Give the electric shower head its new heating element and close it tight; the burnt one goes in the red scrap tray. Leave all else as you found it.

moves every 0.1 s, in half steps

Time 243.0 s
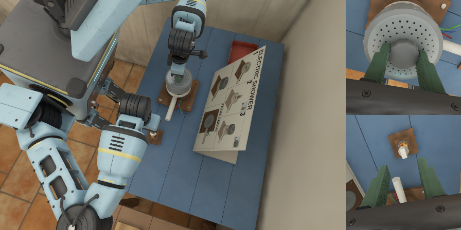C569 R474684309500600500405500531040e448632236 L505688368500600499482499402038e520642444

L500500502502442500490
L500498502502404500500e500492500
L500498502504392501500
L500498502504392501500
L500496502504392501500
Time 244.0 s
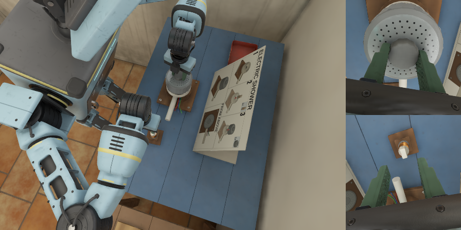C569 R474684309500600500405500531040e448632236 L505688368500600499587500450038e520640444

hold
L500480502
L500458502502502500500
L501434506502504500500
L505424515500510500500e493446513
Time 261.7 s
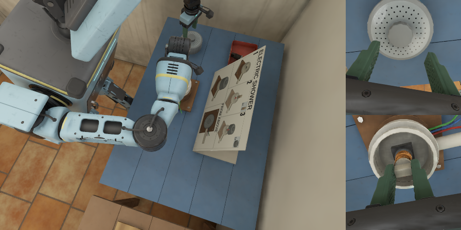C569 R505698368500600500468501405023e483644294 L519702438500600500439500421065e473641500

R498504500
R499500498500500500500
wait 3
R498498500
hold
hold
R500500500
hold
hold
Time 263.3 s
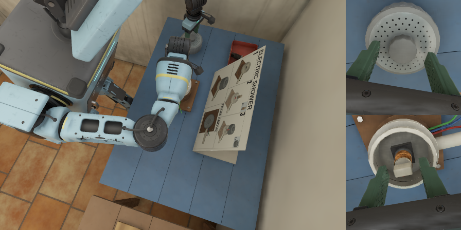C569 R505698368500600500468500405044e483644294 L522711438500600500439500421065e475642499

L502524500500500500500
L500508500
hold
R500502498 L500500500500500500460
L500500500500500500460
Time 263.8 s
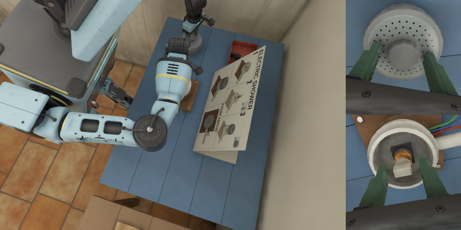C569 R505698368500600500468500405044e483644294 L522713438500600500439500421060e476643499

R500500500 L500500500500500500460
L500500500500500500460
L500500500500500500490
L500500500500500500490
L500500500500500500490
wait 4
R500474500 L500472500
R499448496 L502442500
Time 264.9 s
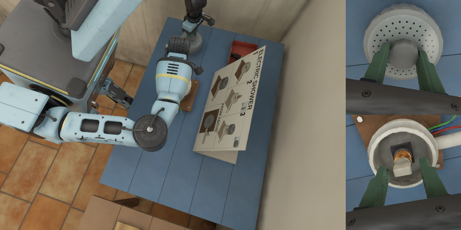C569 R505696368500600500468500405044e483643294 L522711438500600500439500421038e476643499

R493432478 L502416500
R488434452498500501500 L500402498
R484448427 L500394492500494500500
R478470407 L498396481500488502500
R476482398 L492412455501472502500
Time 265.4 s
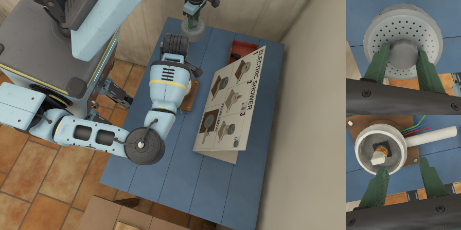C569 R501681353500600500468500405044e480636280 L522684437500600500442500418038e476639498

R479482397 L486428429502454500500
R478482399 L480458409502440500500e574490455
R476480398 L476480398500432500500e579488444
R476480400e442478413 L475492394500428500500e580490436
R478482400e433466415 L473496393500428502500e579490426
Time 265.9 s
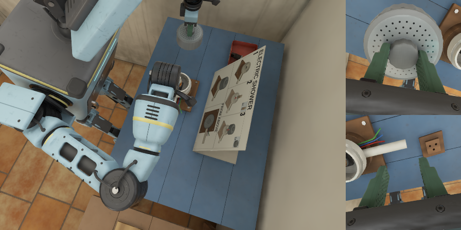C569 R494676325500600500468500405044e467633254 L516674412500600501495501400038e496637484

R479482405e435482425 L475496396500428502500
R479482411e437492436 L475496396500428500500
R484488428 L475496396500428500500
R489490450 L475494394500428500500
R493496476 L475500396500428500500
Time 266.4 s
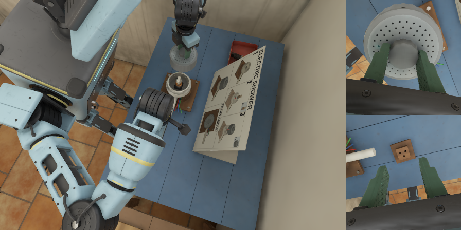C569 R489672304500600500468500405044e451631239 L509672383500600501558501419038e515633459

L477506404500432500500
L484528435498454500500
L493550468498476500500e509516471
L496556491e503522495
L498546500
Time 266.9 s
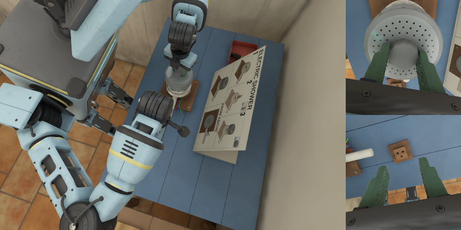C569 R489672303499600500468500405044e450631238 L505681368500600500583501445038e520635443

L500526500
hold
hold
hold
L500504502
L499508504
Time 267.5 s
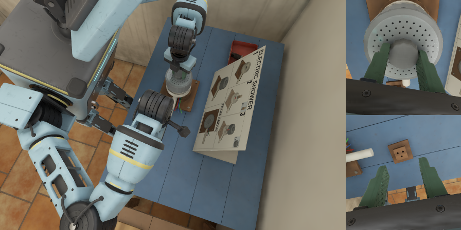C569 R489672303499600500468500405044e451631238 L505685368500600500583500445038e520637444

L500510502
L500512500
L500514500
L500512500
hold
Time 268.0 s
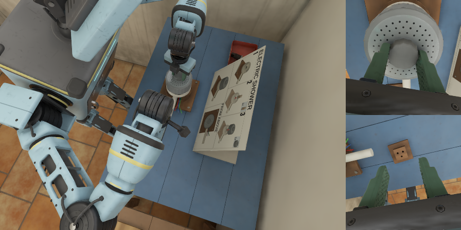C569 R489672303499600500468500405044e451631238 L505688368500600500583500445038e520639444

hold
L500504502500522500500
L500504502500548500500
L500504502500574500500
L500504502500594500500e500502500
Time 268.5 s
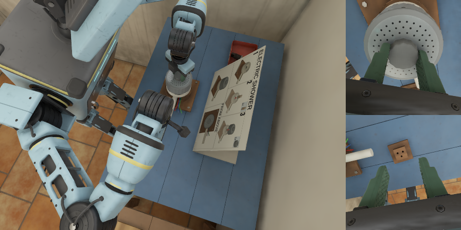C569 R489672303499600500468500405044e451631238 L505688368500600500568500427038e520640444

L500504502500604500500
L500504502498608500500
L500504502498608500500
L500504502498606501500e500502502
L500504502498606501500
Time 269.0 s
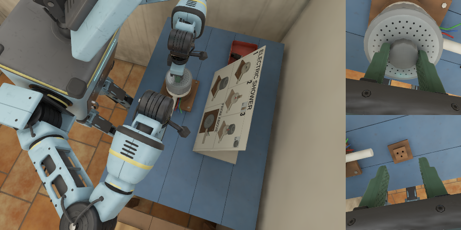C569 R489672303499600500468500405044e451631238 L505688368500600501468501405038e520640443

L500504502498606501500
L500504502498606501500
L500504502498606501500e499502506
L501504502498606501500
L501504502497608503500
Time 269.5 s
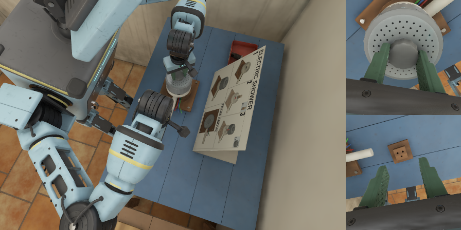C569 R489672303500600500468500405044e451631238 L505688368502600501403502474038e520641443

L501504502499608504500
L501504502500606502500e499502504
L501504502500606502500
L501504502500606502500
L501504502501606502500
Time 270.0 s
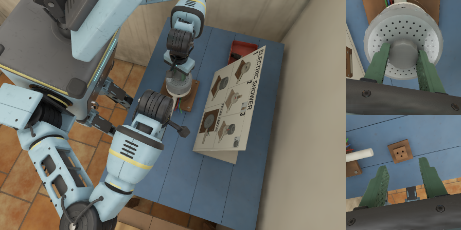C569 R489672303499600500468500405044e451631238 L505688368502600500420501560038e520642444

L501504502501606502500e500500502
L501504502501604502500
L501504502500606500500
L501504502500608500500
L501504502500606500500e500500500
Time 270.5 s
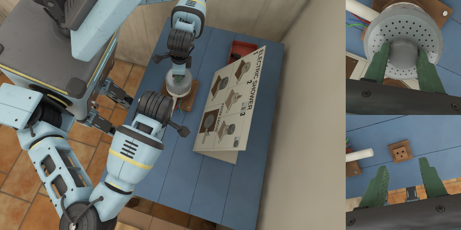C569 R489672303499600500468500405044e451631238 L505688368501600499516500599038e520643444

L501504502500606500500
L501504502500606500500
L502504500500606500500
L502504500500606500500e500502502
L502504500500606502500
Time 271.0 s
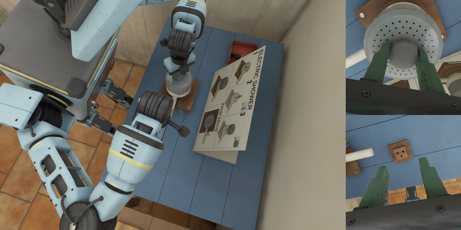C569 R489672303499600500468500405044e451631238 L505689368500600500591500541038e520643444

L501504502498600501500
L500504502498562501500
L500504502500524502500
hold
hold
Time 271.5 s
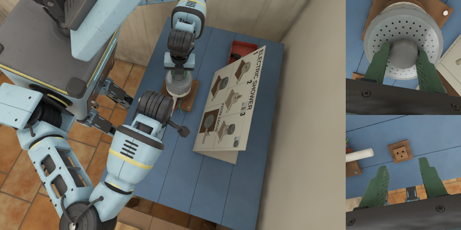C569 R489672303499600500468500405044e450631238 L505689368500600500600500494038e520644444

L500500500500500500500
hold
hold
hold
L500500500500500500513
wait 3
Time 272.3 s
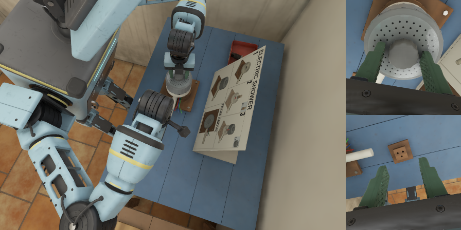C569 R489672303499600500468500405044e450631238 L505689368500600500600500494051e520644444

L500500500500496500500
L500502500500462500500
L500504502502420500500
L501502502502396500500
L500500500500390500500e500496502
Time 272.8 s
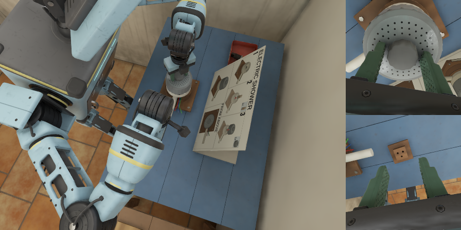C569 R489672303499600500468500405044e450631238 L505689369500600500585500552051e520644444

L500500500500392500500
L500500500500390500500
L500500500502390500500
L500500500502390500500e500494498
L500500500500390500500
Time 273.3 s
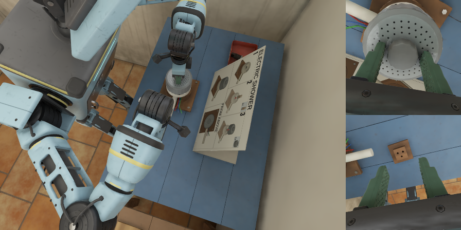C569 R489672303499600500468500405044e450630238 L505689369500600500499500600051e520644444

L500500500500390500500
L500500500502392500500
L500500500502390500500e501494496
R500500498 L500500500502390500500
L500500500500392500500
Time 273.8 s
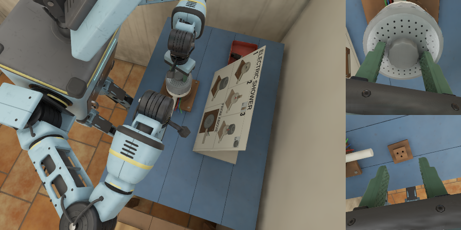C569 R489672303499600500468500405044e450631238 L505689369500600500414500550051e520643444

L500500500500390500500
L500500500502390500500e500494498
L500500500502390500500
L500500500502390500500
L500500500502392500500
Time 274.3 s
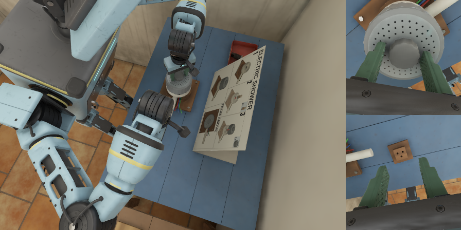C569 R489672303499600500468500405044e450631238 L505689369500600501408500460051e520643444

L500500500500392500500e500494500
L500500500500390500500
L500500500502390500500
L500500500502390500500
L500500500500390500500
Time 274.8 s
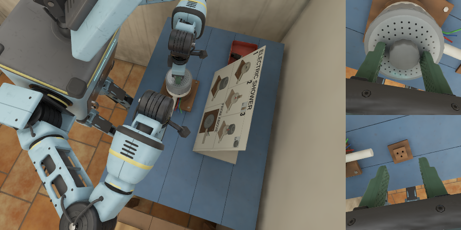C569 R489672303499600500468500405044e450631238 L505689369500600501497501400051e520642444

L500500500500390498500e500492502
L500500500502390500500
L500500500502392500500
L500500500500394500500
L500500500500428500500
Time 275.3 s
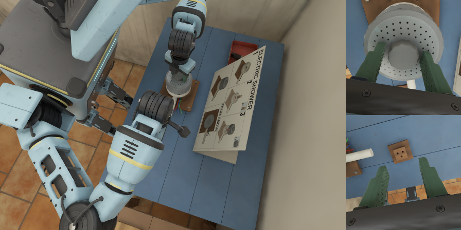C569 R489672303499600500468500405044e450631238 L505689368500600500582500443051e520642444

L500500500500470500500
hold
L500500500500500500460
L500500500500502500460
L500500500500502500460
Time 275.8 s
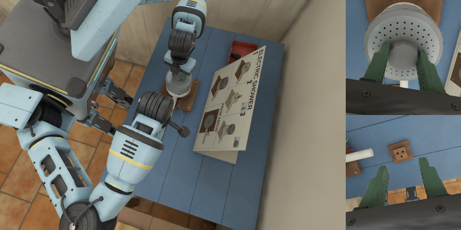C569 R489672303499600500468500405044e450631238 L505689368500600500586500448038e520642444

hold
L500500500500502500500
L500500500500538500500e500494500
L500500500500582500500
L500500500498604500500
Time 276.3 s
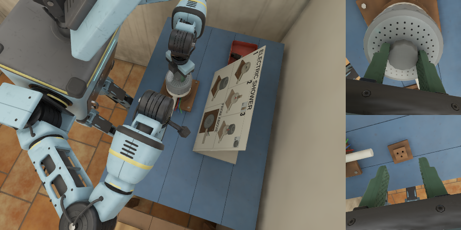C569 R489672303499600500468500405044e450630238 L505689368500600501558501419038e520641444

L500500500498608500500
L498500501498608500500e500498502
L498500501498610501500
L498500501498610501500
L500500502498610501500
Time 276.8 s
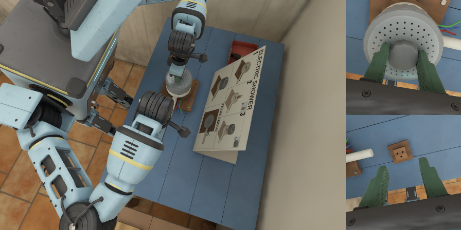C569 R489672303499600500468500405044e450631238 L505689368501600501460502408038e520642443

L500500502498610501500e499500506
L499500504498610501500
L499500504497610503500
L499500504497610503500
L499500504499610504500
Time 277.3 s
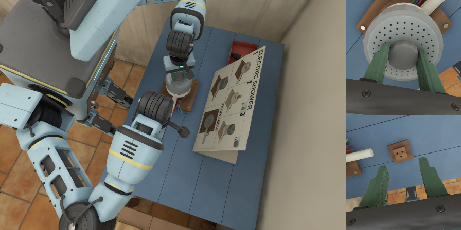C569 R489672303499600500468500405044e450630238 L505689368502600500401502488038e520643443

L501500504499610504500e499498506
L501500504499608504500
L501500504501610504500
L501500504501610502500
L501500504501610502500e500498500
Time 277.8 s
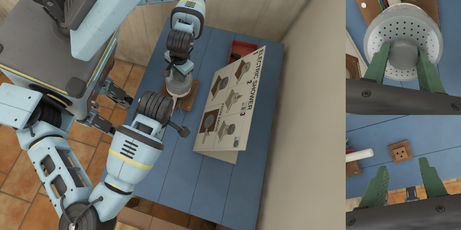C569 R489672303499600500468500405044e450630238 L504689368501600499439502579038e520644444

L503500503501610502500
L503500503502610500500
L503500503502610500500
L503500503500608500500e500496500
L503500503500608498500
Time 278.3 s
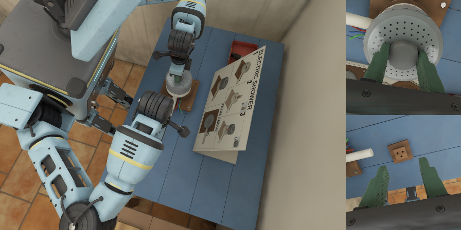C569 R489672303499600500468500405044e450631238 L504690368500600500537501593038e520644444

L502500500500610498500
L502500500498610500500
L502500500498608500500e500498502
L502500500498610500500
L502500500498606500500
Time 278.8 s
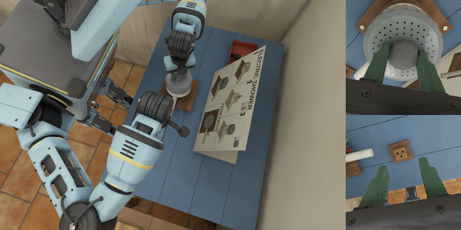C569 R489672303499600500468500405044e450631238 L505690369500600501597500526038e520644444

L500500500498572500500
L500500500498530500500
hold
hold
L500500500500500500513
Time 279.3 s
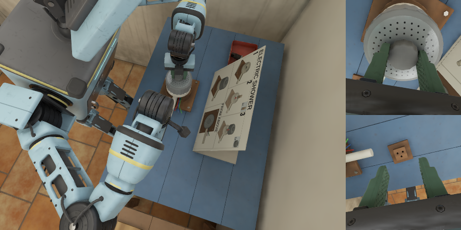C569 R489672303499600500468500405044e450631238 L505690369500600500600500493038e520644444

hold
hold
hold
L500500500500496500500
L500500500500462500500
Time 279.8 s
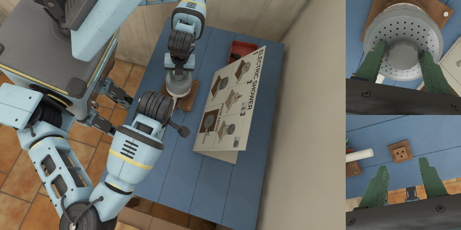C569 R489672303499600500468500405044e450631238 L505690369500600500600500497051e520644444

L500500500500420500500e499494504
L500500500500396500500
L500500500500392500500
L500500500500392500500
L500500500502392500500e500494498
